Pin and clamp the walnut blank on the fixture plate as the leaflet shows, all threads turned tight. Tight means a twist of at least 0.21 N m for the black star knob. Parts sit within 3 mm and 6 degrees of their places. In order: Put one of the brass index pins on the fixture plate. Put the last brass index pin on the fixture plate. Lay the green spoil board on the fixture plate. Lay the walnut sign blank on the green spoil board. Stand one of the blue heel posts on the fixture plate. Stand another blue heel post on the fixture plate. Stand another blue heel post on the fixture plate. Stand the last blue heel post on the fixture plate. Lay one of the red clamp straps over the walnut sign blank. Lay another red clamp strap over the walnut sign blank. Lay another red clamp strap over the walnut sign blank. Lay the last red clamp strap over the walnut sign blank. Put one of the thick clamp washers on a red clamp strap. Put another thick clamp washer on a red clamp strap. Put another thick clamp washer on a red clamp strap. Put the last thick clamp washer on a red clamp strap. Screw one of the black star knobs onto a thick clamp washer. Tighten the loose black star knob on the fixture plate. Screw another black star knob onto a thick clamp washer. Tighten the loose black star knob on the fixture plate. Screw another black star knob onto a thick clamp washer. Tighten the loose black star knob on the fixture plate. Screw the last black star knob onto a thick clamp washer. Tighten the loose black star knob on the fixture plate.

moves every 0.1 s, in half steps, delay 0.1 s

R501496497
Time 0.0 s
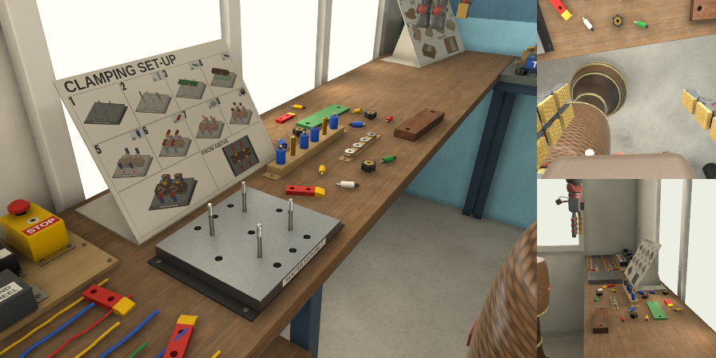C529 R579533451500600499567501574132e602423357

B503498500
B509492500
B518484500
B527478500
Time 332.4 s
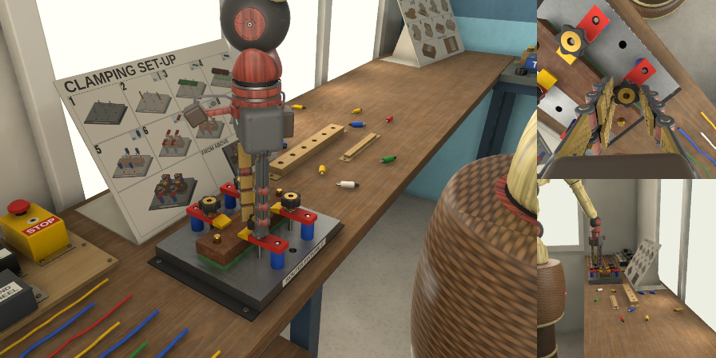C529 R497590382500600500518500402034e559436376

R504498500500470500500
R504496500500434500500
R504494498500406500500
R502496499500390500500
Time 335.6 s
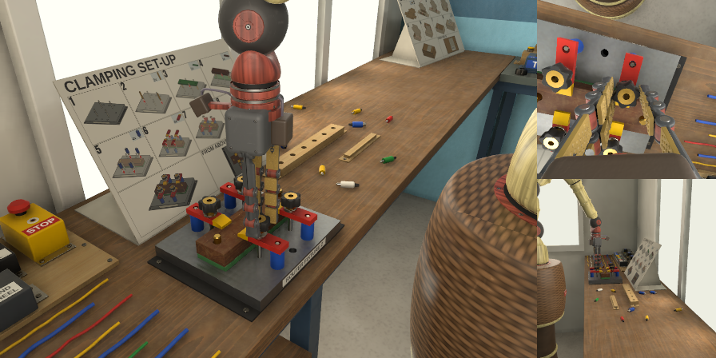C529 R497590382501600500467500406032e558436376

hold
hold
hold
hold
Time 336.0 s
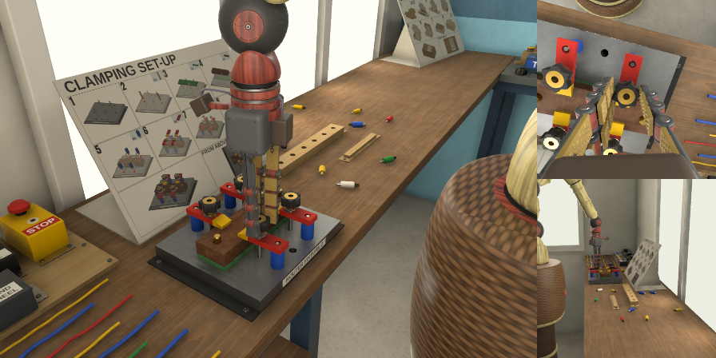C529 R497590382501600500466500406031e558436376

R504496500
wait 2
R504496500500534500500
R504496500500570500500
R504496500500596500500
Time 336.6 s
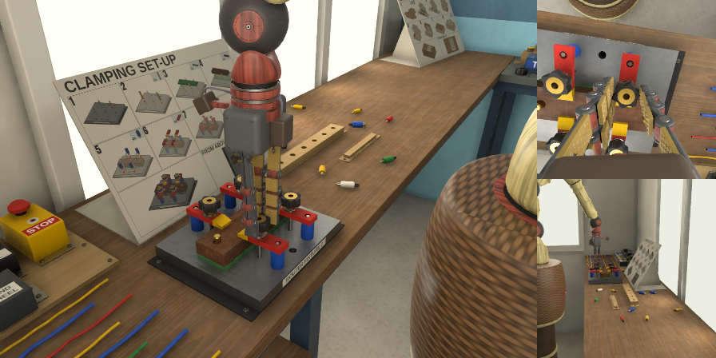C529 R497590382501600500451500413031e559436376

R504496500500610500500
R504496500500616500500
R504496498500618500500
R504496498500618500500
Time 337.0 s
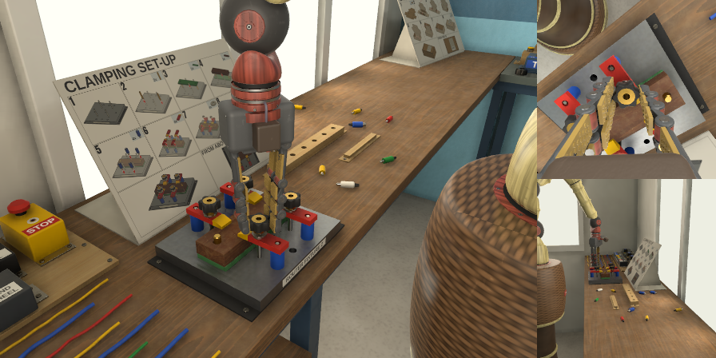C529 R497590382501600500403500474031e559436376

R504496498500618500500
R502496499500618500500
R502496499500618500500
R502496499500618500500
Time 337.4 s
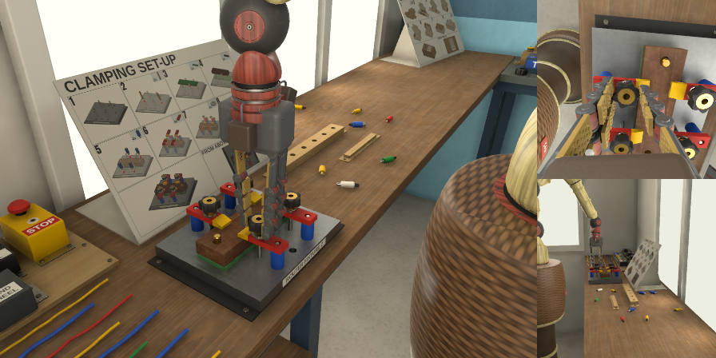C529 R497590382501600500418501557031e559436376

R502496499500618500500
R502496499500618500500
R502496499500618500500
R502496499500618500500
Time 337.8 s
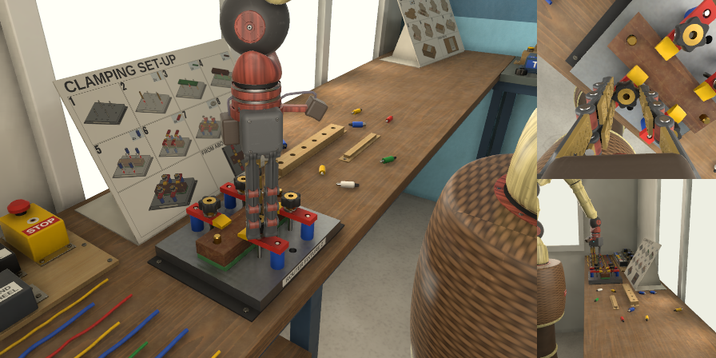C529 R497590382501600500501500600031e558436376

R502496499500618500500
R502496499500618500500
R502496499500618500500
R502496499500618500500
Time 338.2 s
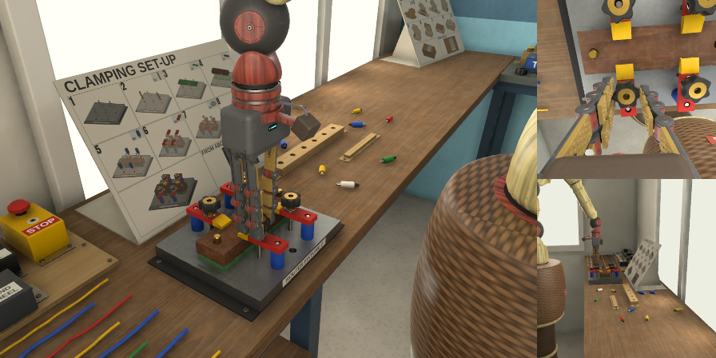C529 R497590382501600500569500572031e558436376

R503496501500618500500
R503496501500618500500
R503496501500620500500
R503496501500620500500
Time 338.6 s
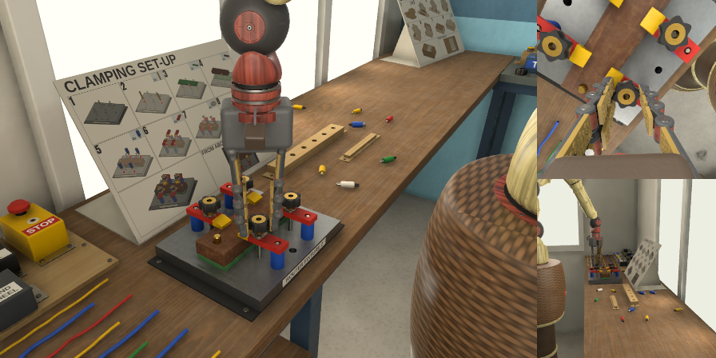C529 R497590382501600500600499494031e558436376

R503496501500618500500
R503496501500618500500
R503496501500616500510
R503496501500604500500
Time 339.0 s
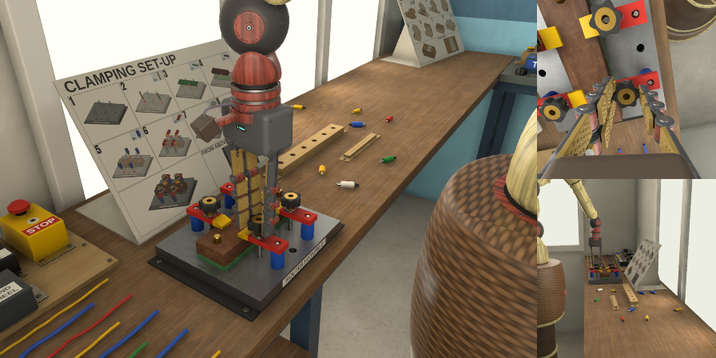C529 R497590382501600500560499420031e558436376

R503496501500584500500
R503496501500550500500
R503496501500514500500
R504496498500470500500
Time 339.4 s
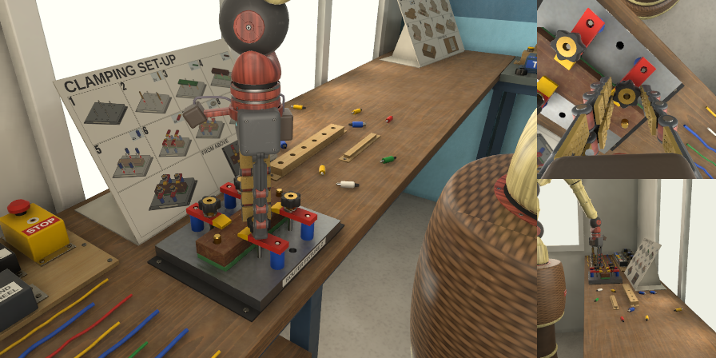C529 R497590382501600500513500401040e558436376

R504496498500432500500
R504496500500404500500
R503498501500390500500
R503498501500384500500
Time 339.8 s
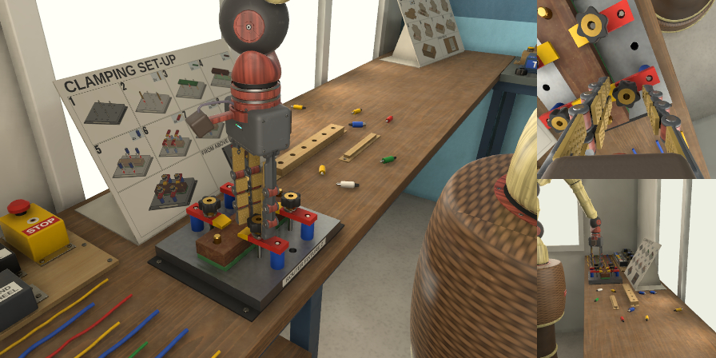C529 R497590382501600500562499421041e558436376

R502498499500382500500
R504496498498382501500
R504496500498382501500
R503496501501382502500
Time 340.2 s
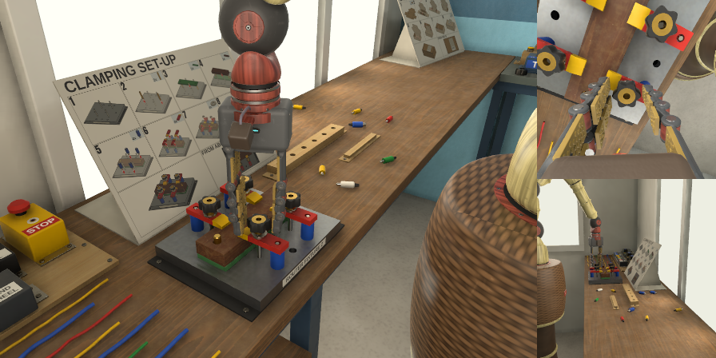C529 R497590382501600499600499507041e558436376

R503496501501382502500
R503496501500382500500
R503498501500382500500
R503498501500382500500
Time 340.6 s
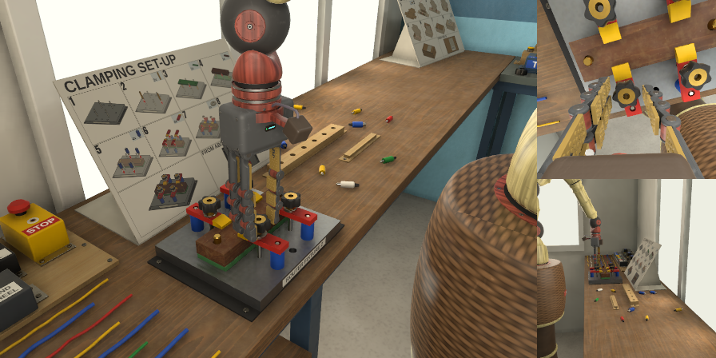C529 R497590382500600499568500574041e559436376

R503496501500384500500
R502496499500384500500
R502496499501382502500
R504498500501382502500
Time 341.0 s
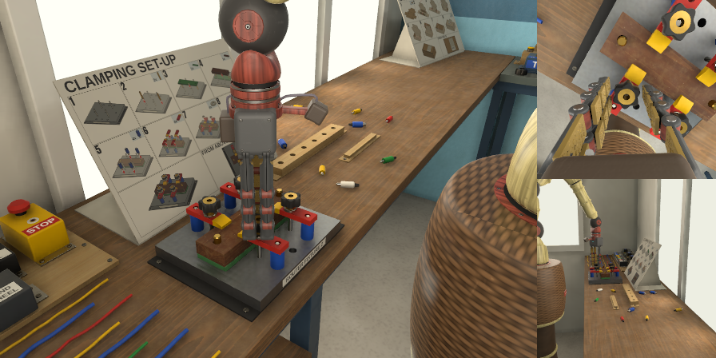C529 R497590382501600499489501599041e558436376

R504496500500382500500
R503496501500382500500
R500496500501382502500
R503498501501382502500
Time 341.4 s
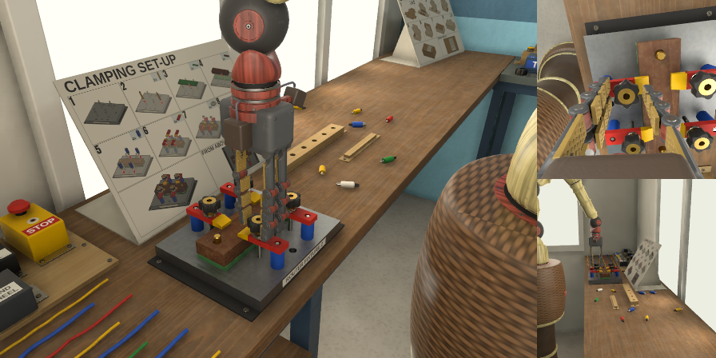C529 R497590382501600499417501555041e558436376

R504498500500382500500
R504496500500382500500
R502496499501382502500
R502496499501382502500
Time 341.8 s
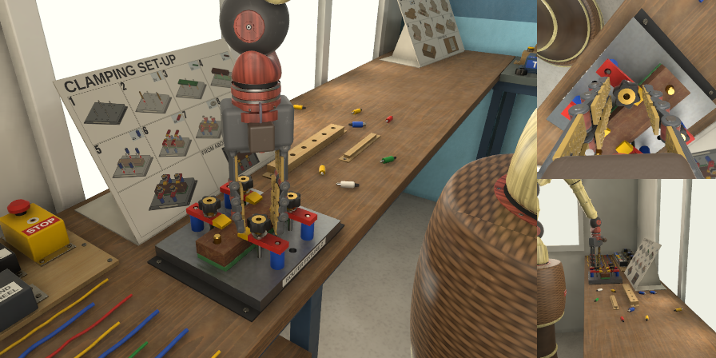C529 R497590382500600500407500462041e559436376

R504498498500386500480
R503498501500398500500
R503496501500416500500
R503496501500450500500
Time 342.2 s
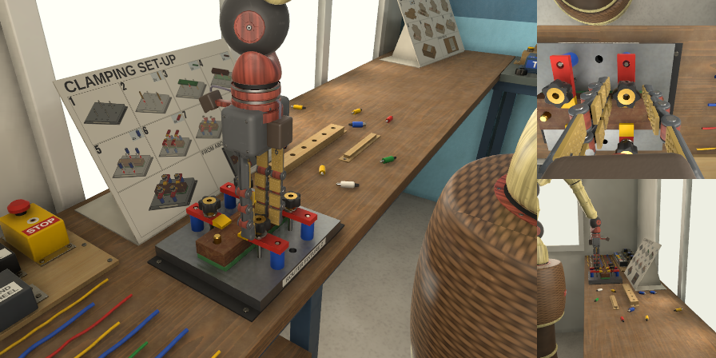C529 R497590382501600499452500412041e558436376

hold
R504498498500496500500
hold
hold
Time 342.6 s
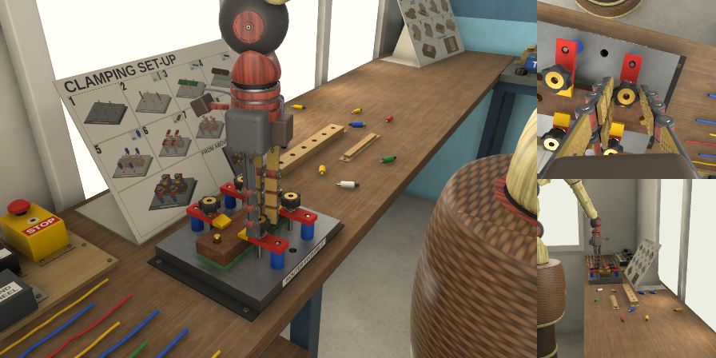C529 R497590382501600500466500406032e558436376

hold
R503496501500534500500
R503496501500570500500
R503496501500596500500
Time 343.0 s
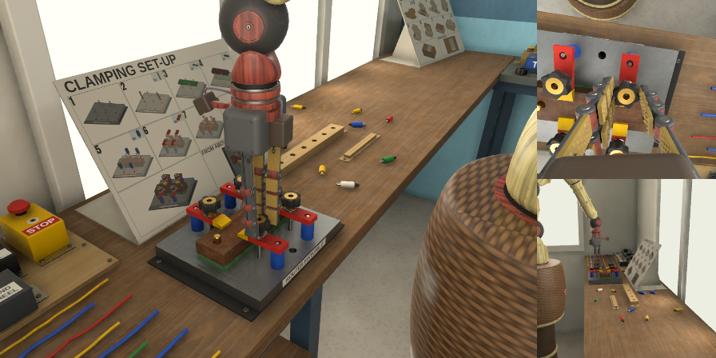C529 R497590382501600499444500417031e558436376

R504496500500610500500
R504496500500618500500
R504496500500618500500
R504496500500618500500
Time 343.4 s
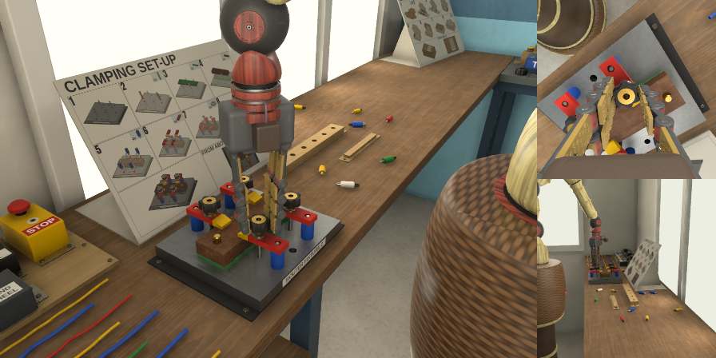C529 R497590382501600500403500475031e559436376

R504496498500618500500
R504496498500618500500
R502496499500618500500
R502496499500618500500
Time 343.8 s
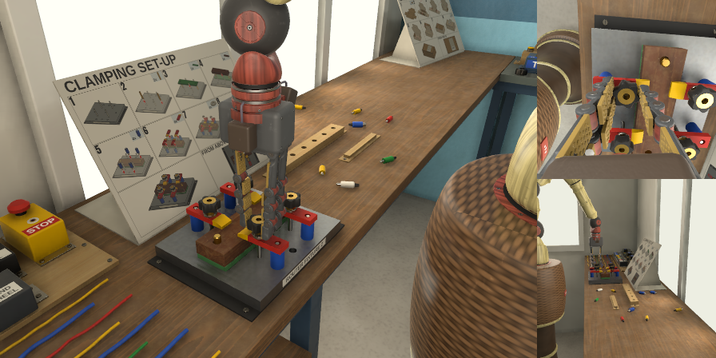C529 R497590382500600500425501566031e559436376

R502496499500618500500
R502496499500618500500
R502496499500618500500
R502496499500618500500
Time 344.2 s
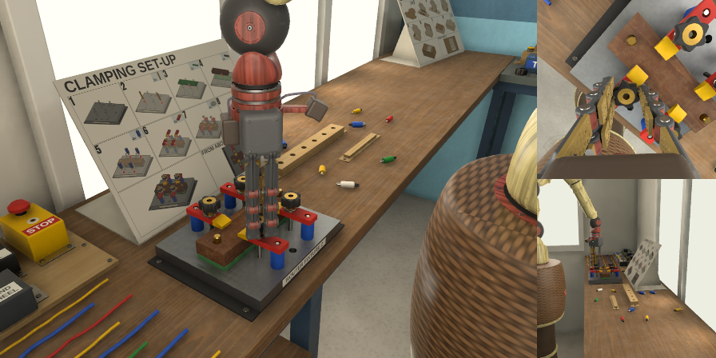C529 R497590382501600500491500600031e558436376

R502496499500618500500
R502498499498618501500
R502498499498618501500
R502496499500618500500
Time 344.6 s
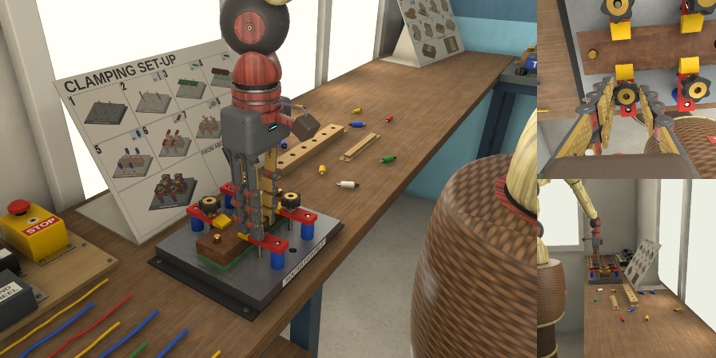C529 R497590382501600500570500571031e558436376

R502496499500620500500
R503496501498620501500
R503496501500618500500
R503496501500618500500
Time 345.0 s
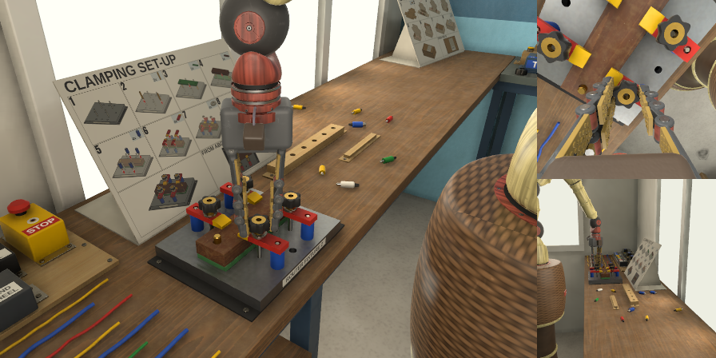C529 R497590382501600499600499492031e558436376

R503496501500618500500
R503496501500618500500
R503496501500616500510
R503496501500604500500
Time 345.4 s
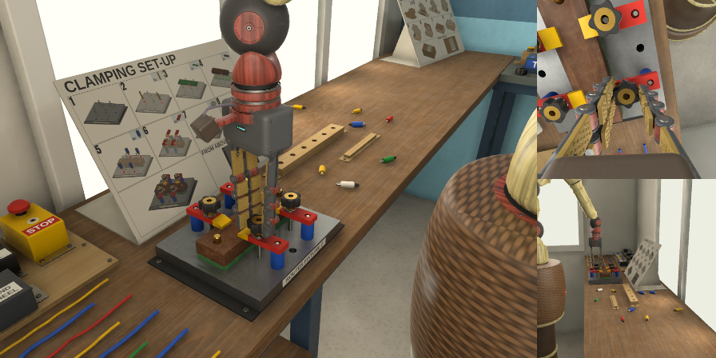C529 R497591382501600499550499414031e558436376

R503496501500586500500
R503496501500550500500
R502498499500512500500
R504498498500468500500
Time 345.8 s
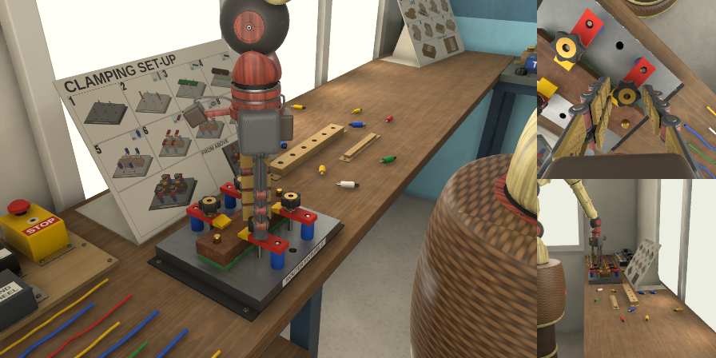C529 R497590382501600499513499401041e558436376

R504498498500434500500
R504496500500406500500
R503496501501390502500
R503496501501384502500
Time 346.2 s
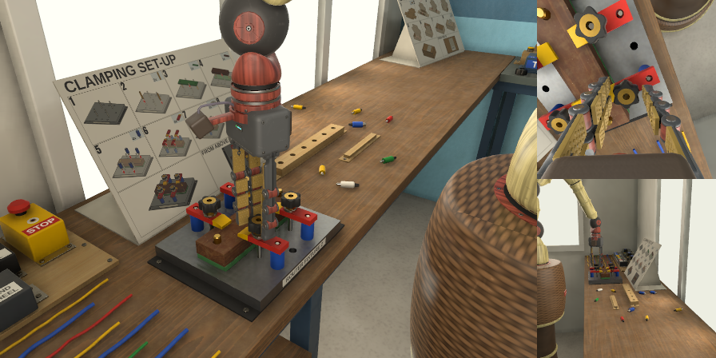C529 R497590382501600500561499421041e558436376

R503498501500382500500
R502498499500382500500
R502496499500382500500
R504496500500382500500
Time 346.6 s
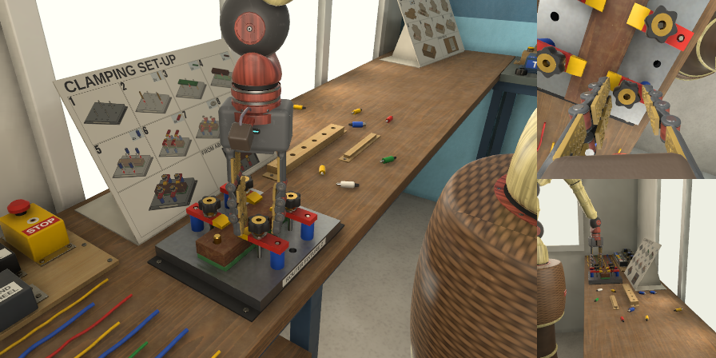C529 R497591382500600500600500495041e558436376

R503496501500382500500
R503498501500382500500
R503496501500382500500
R504496500500382500500
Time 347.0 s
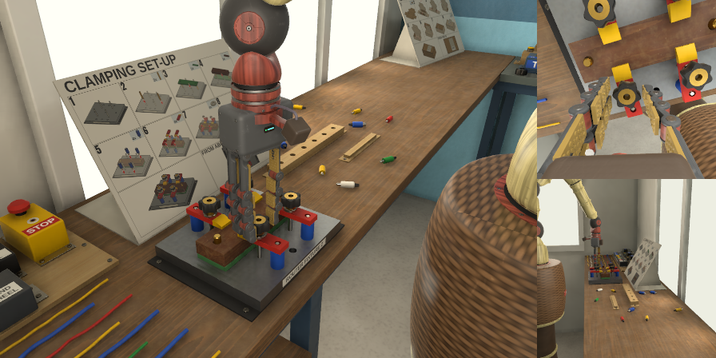C529 R497591382501600500568500573041e558436376

R503496501500382500500
R503498501500382500500
R502498499501382502500
R504498498501382502500
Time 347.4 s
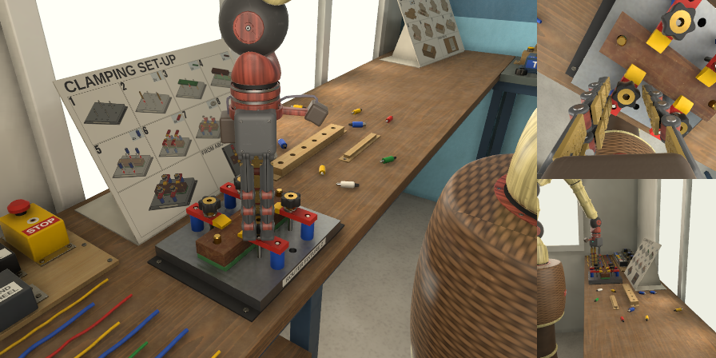C529 R497591382501600499489501599041e558436376

R504496500500384500500
R503496501500384500500
R500496500500382500500
R502496499500382500500
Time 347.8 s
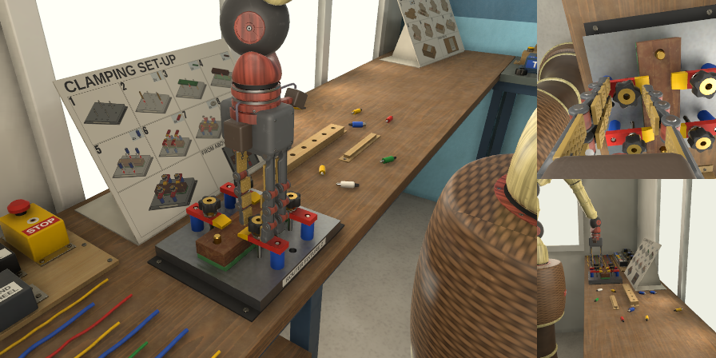C529 R497591382501600500412501547041e558436376

R503496501501382502500
R504498500501382502500
R504498500500382500500
R502496499500382500500
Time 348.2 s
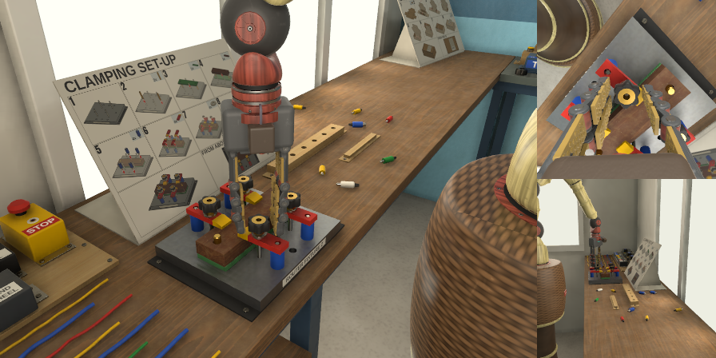C529 R497591382501600500407500463041e558436376

R502496499500384500480
R503496501500396500500
R503496501500416500500
R503496501501450502500
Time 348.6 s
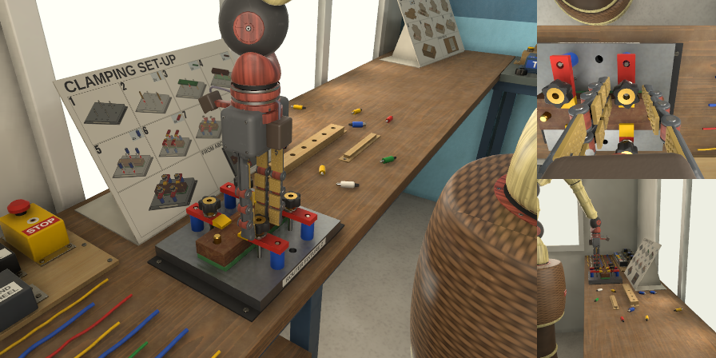C529 R497591382501600500452500412041e558436376

hold
hold
hold
hold
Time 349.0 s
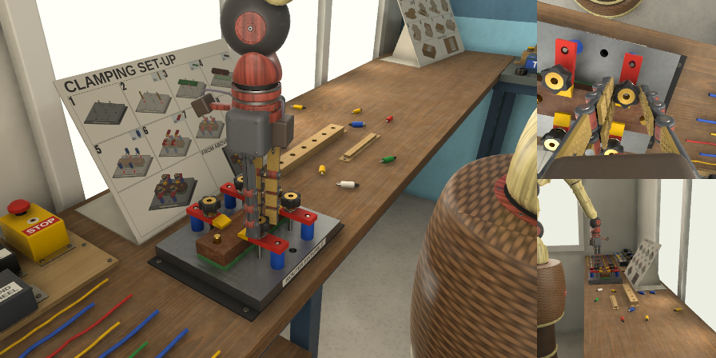C529 R497590382500600500465500406032e558436376

hold
R503498501500534500500
R503498501500570500500
R503498501500596500500
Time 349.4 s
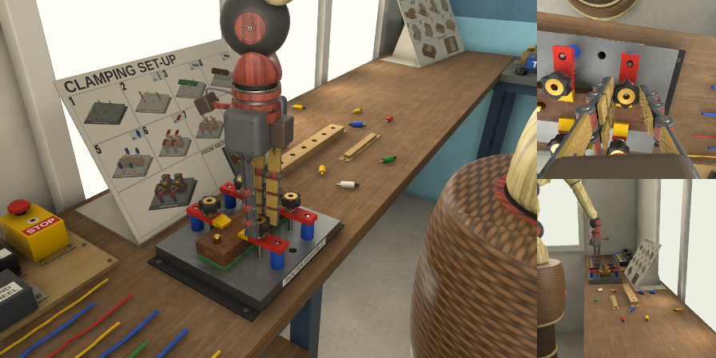C529 R497591382500600500450500414031e558436376

R504498500498610501500
R504498500498616501500
R504498500498616501500
R504498500498618501500
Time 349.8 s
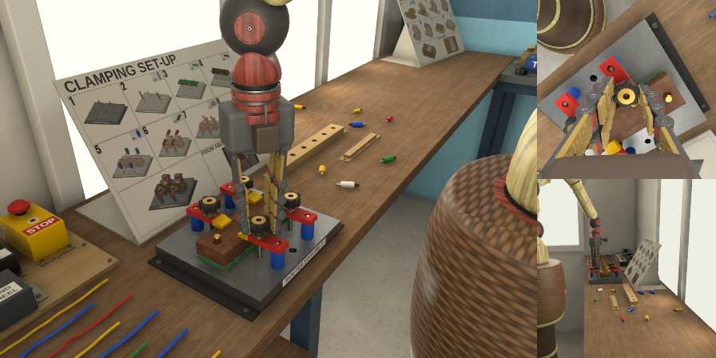C529 R497591382501600500403501476031e558436376

R504498498498618501500
R502498499498618501500
R502498499500618500500
R502498499500618500500
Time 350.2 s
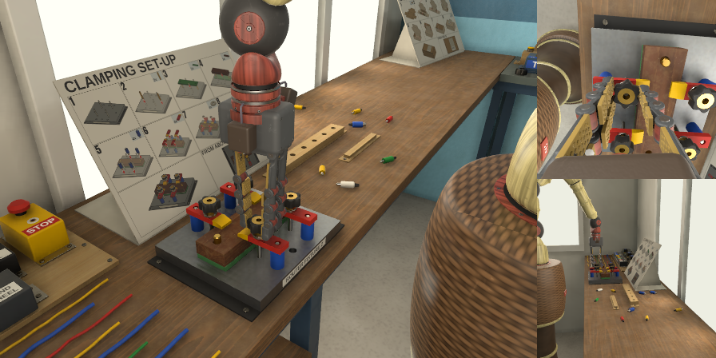C529 R497591382501600500418501558031e558436376

R502498499498618501500
R502498499500618500500
R502498499500618500500
R502498499500618500500
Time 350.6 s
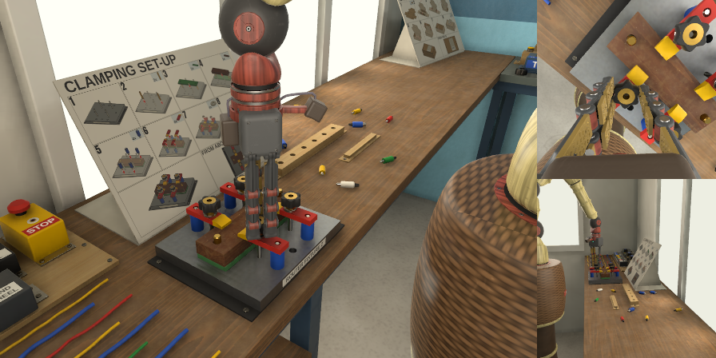C529 R497591382501600500502500600031e558436376

R502498499501618502500
R502498499501618502500
R502498499500618500500
R502498499500618500500
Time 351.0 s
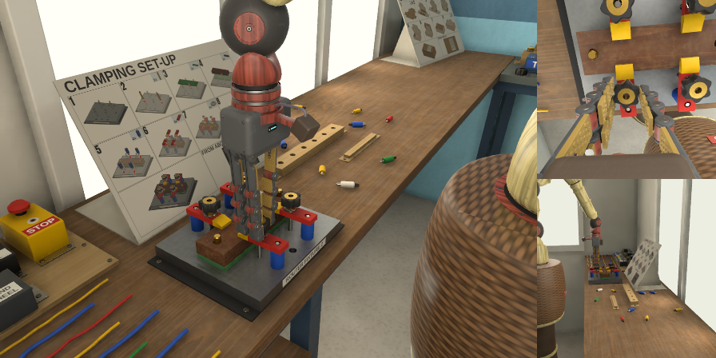C529 R497591382501600500577500563031e558436376

R503498501500618500500
R503498501500618500500
R503498501500618500500
R503498501500618500500
